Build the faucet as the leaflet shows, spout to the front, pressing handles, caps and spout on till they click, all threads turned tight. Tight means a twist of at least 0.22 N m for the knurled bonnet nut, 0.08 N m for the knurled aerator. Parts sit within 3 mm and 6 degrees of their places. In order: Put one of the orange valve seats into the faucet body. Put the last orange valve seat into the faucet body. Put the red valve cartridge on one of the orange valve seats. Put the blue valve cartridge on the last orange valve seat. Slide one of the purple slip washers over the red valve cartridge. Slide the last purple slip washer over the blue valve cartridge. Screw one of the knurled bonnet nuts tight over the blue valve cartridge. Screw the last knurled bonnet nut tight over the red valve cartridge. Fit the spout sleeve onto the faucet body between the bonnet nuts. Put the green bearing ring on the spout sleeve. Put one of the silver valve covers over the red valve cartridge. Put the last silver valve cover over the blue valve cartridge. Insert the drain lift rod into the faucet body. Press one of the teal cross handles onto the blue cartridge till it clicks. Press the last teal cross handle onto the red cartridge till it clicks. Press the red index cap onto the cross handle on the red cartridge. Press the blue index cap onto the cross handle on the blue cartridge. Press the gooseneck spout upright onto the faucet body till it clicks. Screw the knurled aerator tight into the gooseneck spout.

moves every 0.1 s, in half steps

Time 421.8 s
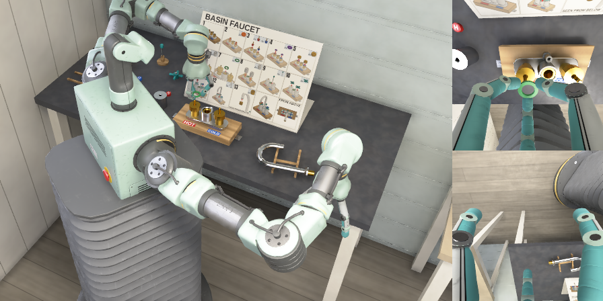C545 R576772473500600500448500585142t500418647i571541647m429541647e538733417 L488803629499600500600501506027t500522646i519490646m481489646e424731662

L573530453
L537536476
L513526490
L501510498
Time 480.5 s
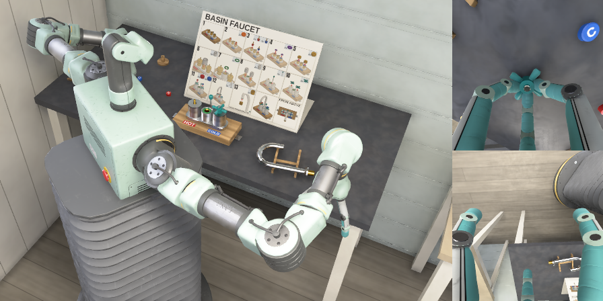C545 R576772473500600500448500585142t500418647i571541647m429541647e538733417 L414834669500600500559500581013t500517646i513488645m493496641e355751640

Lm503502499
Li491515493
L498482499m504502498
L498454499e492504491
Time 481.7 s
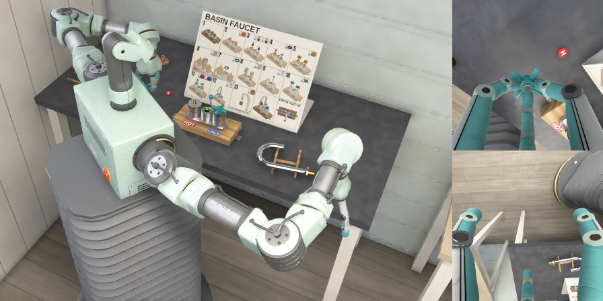C545 R576772473500600500448500585142t500418647i571541647m429541647e538732417 L444814652499600505562497578013t500518646i515490646m494496641e374748654

L626444423504506501500t500484492i487518490
L627444422505506504500i487518489
L627446422505506504500i486519489m505504496e683464536
L627448422504504501500e684458517
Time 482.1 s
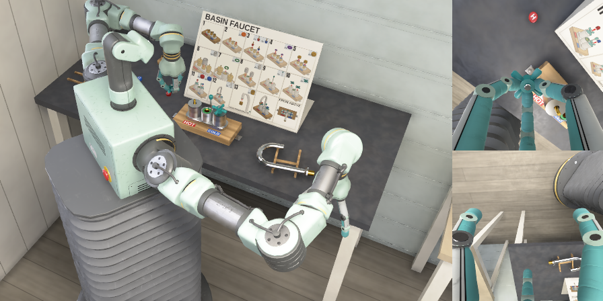C545 R576772473500600500448500585142t500418647i571541647m429541647e538733417 L466805639497600508565495576013t500518646i516491646m494496641e403743663

L613458431504504501500i486519488m506504496
L588476442t500483491
L557490463
L528498481500502500500
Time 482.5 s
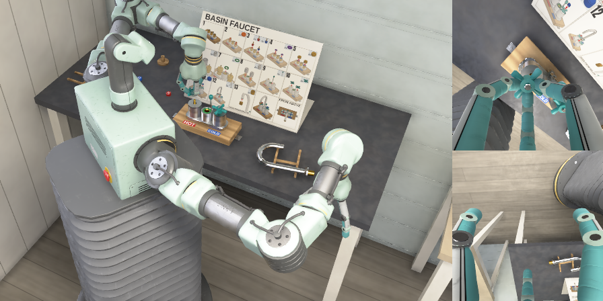C545 R576772473500600500448500585142t500418647i571541647m429541647e538733417 L483800629496599511566494575013t500518646i516491646m494497641e427738663

hold
Li486520488m505503497
hold
hold
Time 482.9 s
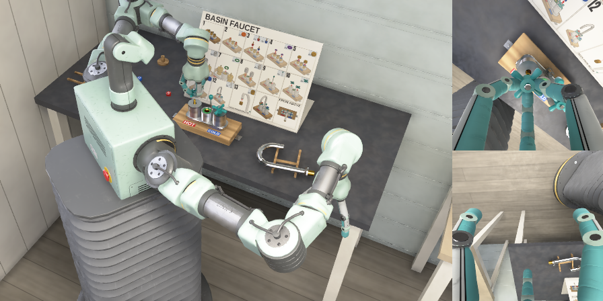C545 R576772473500600500448500585142t500418647i571541647m429541647e538733417 L484800628497599511567494574013t500518646i516491646m494497641e429738663

hold
hold
L496500502m504503498
hold
hold
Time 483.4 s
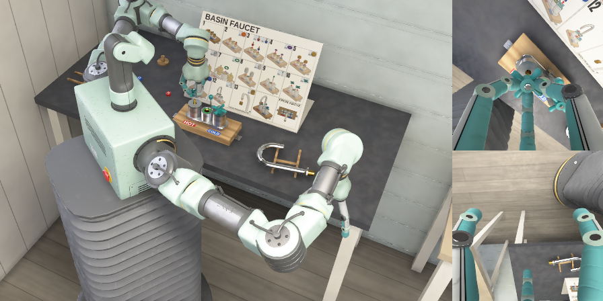C545 R576772473500600500448500585142t500418647i571541647m429541647e538733417 L484800628497599511567494574013t500518646i516491646m494497641e429738663

hold
hold
L497506500500510500500
L496516502501518498500
L496526502
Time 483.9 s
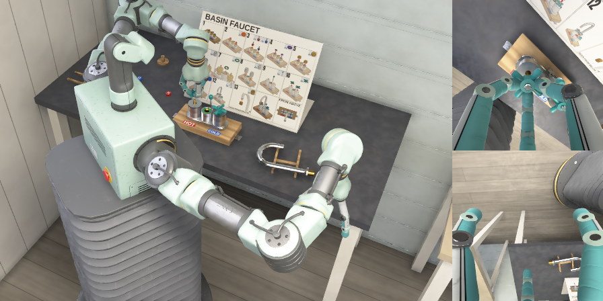C545 R576772473500600500448500585142t500418647i571541647m429541647e538733417 L484802628497599511570494571013t500518646i516491646m494497641e428739663

L497530500
L497526500500504500500
L500518500
L499510502t501483491i485519488m503504497
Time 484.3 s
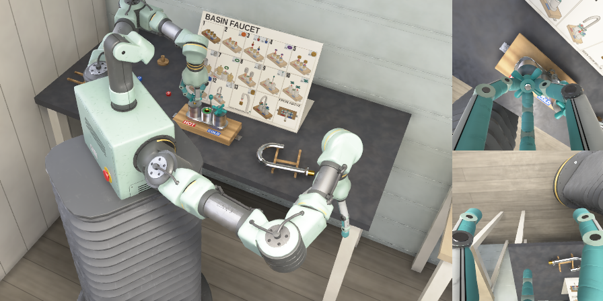C545 R576772473500600500448500585142t500418647i571541647m429541647e538733417 L484807628498599511573494568013t500518646i516491646m494497641e428741663

hold
L497500500
hold
hold
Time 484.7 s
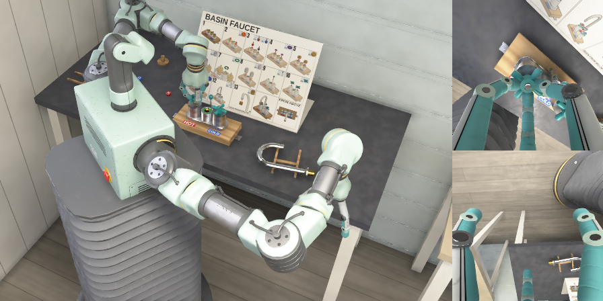C545 R576772473500600500448500585142t500418647i571541647m429541647e538733417 L484807628498599511573494568013t500518646i516491646m494497641e429742663

L497506500t501471482i474525477m513509490
L497514500t501464473i465528464m523514479
L497518500t501463473i464529463
L497516500t501465474m521514481
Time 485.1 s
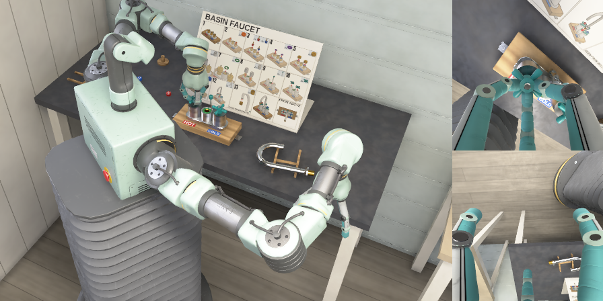C545 R576772473500600500448500585142t500418647i571541647m429541647e538733417 L484809628498599511573494568010t500517645i515491645m496497640e429743663

L496516502t501467477
L496516502
L496518502
L496520502t501467476i466530464m520514481
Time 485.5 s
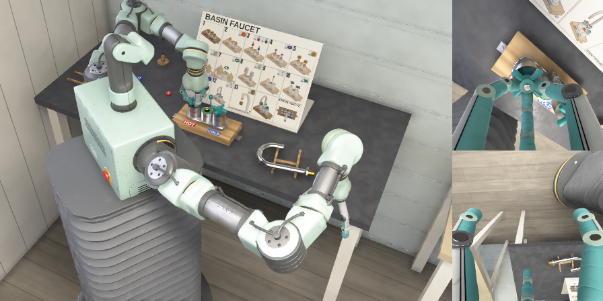C545 R576772473500600500448500585142t500418647i571541647m429541647e538733417 L484811628498599512573493568010t500516645i515491645m496497640e429744663

L495524503t501467477m520514482
L495526503t500468478i462523465m526515474
L495526503
hold
hold
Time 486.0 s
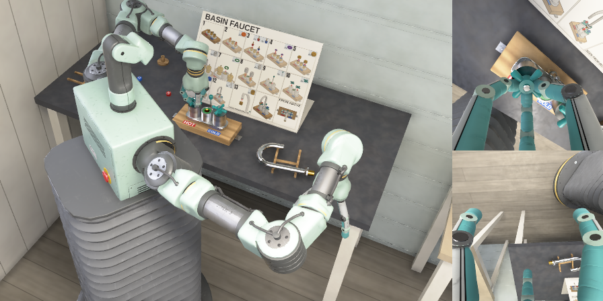C545 R576772473500600500448500585142t500418647i571541647m429541647e539733417 L484811628499599513573492568010t500516644i515489645m496496640e429744663

L495514503t500470480i464523467m524515477
L495506503t500471481i465523469m523515478
L493500502t500472482i465522470m522514479
L493496502
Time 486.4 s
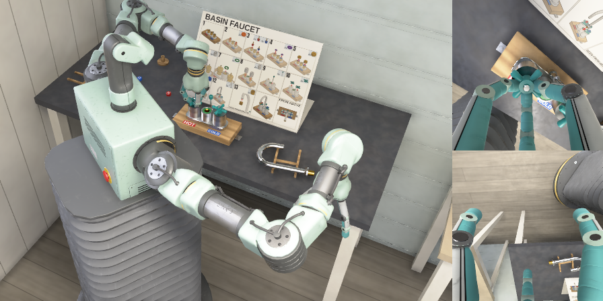C545 R576772473500600500448500585142t500418647i571541647m429541647e539733417 L484811628498599512573493568010t500516644i514489645m496496640e429744663

L493494502t500473483i466522471m522514480
L493494502i467522472
hold
Lt500473483i468522473m521514481
hold
Lt500474484i469521474m520513482
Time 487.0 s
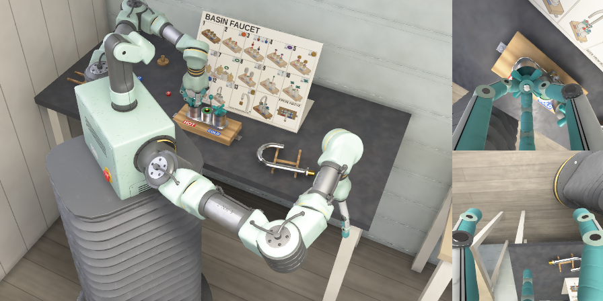C545 R576772473500600500448500585142t500418647i571541647m429541647e538733417 L484811628498599512574494567011t500516645i514489645m496496640e429744663

hold
L495494503
L497498500500500500500i470521475
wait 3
L497498500500500500500
hold
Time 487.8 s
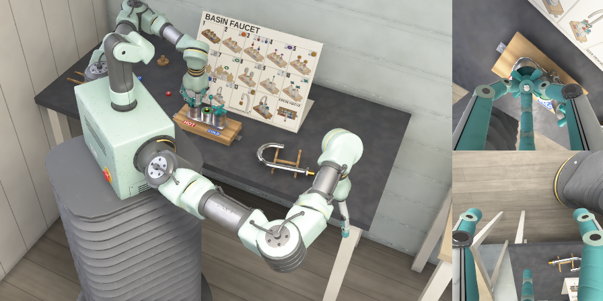C545 R576772473500600500448500585142t500418647i571541647m429541647e538733417 L484811628498599512574494567011t500516645i514489645m496496640e430744663

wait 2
Lt500481490i478516484m514510488
L496496502498498499500t500494497i493505496m504503497
L495494503498496499500t500501500i501500500m499500500
Lt500502500i501499500m499499500
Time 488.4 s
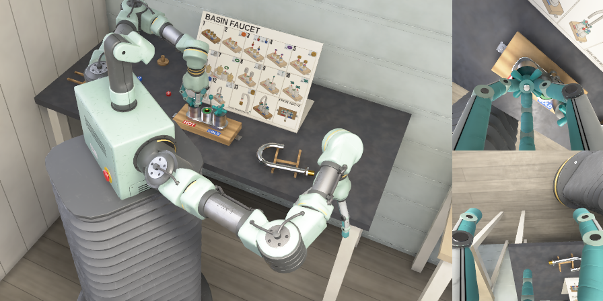C545 R576772473500600500448500585142t500418647i571541647m429541647e538733417 L484811628498599512573494568015t500518645i515488646m494495641e429744663

Lt500503500i502499500m498499500
L496496502t500504500i503499500m496498501
Lt500506500i506499500m489494503
Lt500506501i505500501m486493504
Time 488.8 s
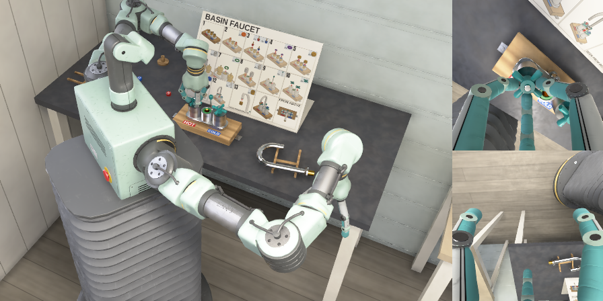C545 R576772473500600500448500585142t500418647i571541647m429541647e538733417 L484810628498599511573494568026t500524645i519487646m487491643e429744663

Lt500504501m489495504
Lt500501501i502500501
hold
Lm498499501
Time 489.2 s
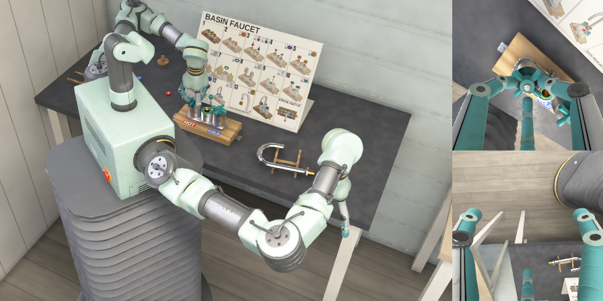C545 R576772473500600500448500585142t500418647i571541647m429541647e538733417 L484810628498599512573494568035t500526647i522487647m479487646e429744663

hold
hold
L497498500500496500500
L497498500500492500500
L497498500500488500500
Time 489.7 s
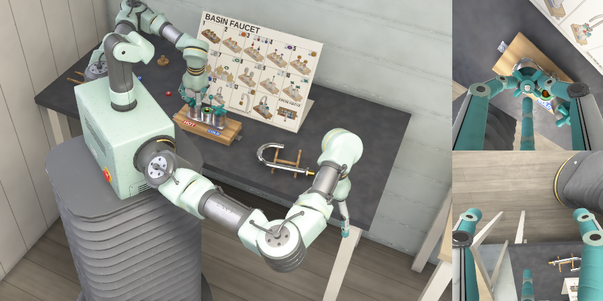C545 R576772473500600500448500585142t500418647i571541647m429541647e538733417 L484810628497599511571494570036t500526647i522487647m478487647e429744663

L498498499500488500500
L498498499500488500500
L497498500500488500500
L497498500500490500500
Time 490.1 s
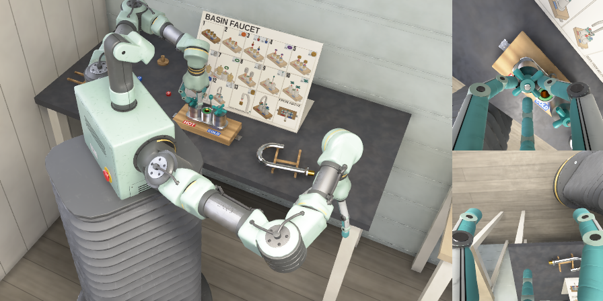C545 R576772473500600500448500585142t500418647i571541647m429541647e538733417 L484810628497599511566494575036t500526647i522487647m478487647e430744663

hold
L497498500500496500500
hold
hold
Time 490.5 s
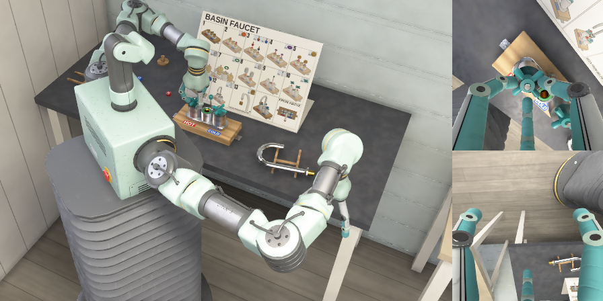C545 R576772473500600500448500585142t500418647i571541647m429541647e538733417 L484810628496599511564494576036t500526647i522487647m478487647e430744663

hold
L496498502500508500500t500499500i500501500m501501500
L494498501500514500500t500497500i498502500m502502500
L494498501500518500500t500494498i492505497m508505497
L494498501500518500500t500486495i483510492m517510492
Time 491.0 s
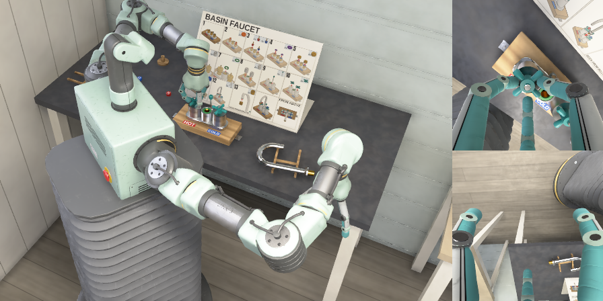C545 R576772473500600500448500585142t500418647i571541647m429541647e538733417 L484810628497599511569494572031t500524647i520489646m480489646e429744663

Lt500481491i478513487m522513487
Lt500503502i504498502m495497503
Li507498502m487492506
L498498499500502500500t500499500i499503500m496497503
